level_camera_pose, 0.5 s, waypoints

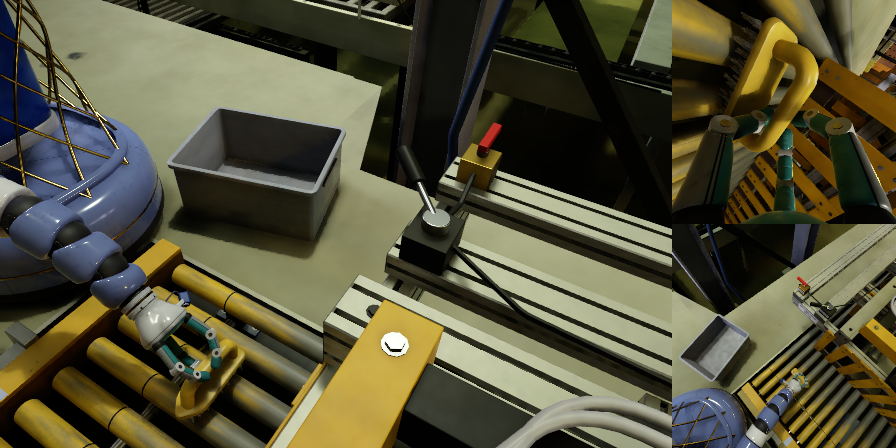R -211 788 447, 69 59 -42, 50 -81 -31, 19, tips 0 -20 147, 13 9 145, -13 10 145. Camera 935, 1 69 72, 100 -2 0
R447697362569559458550419469019t500500500i500500500m500500500

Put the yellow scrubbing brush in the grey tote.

R450675370569559458550419469004t500508497i498495498m503497498
